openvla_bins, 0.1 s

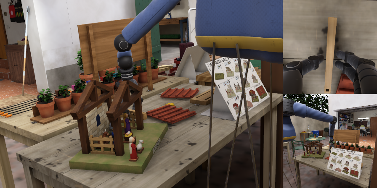R -51 91 1657, 11 95 28, 68 -28 68, 31, tips 0 -27 176, 15 26 178, -15 26 178. Base. Camera 554, -9 -96 -26

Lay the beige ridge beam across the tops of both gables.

128 128 128 128 128 128 40 128 131 128 128 124 128 128 124 127 128 128 128
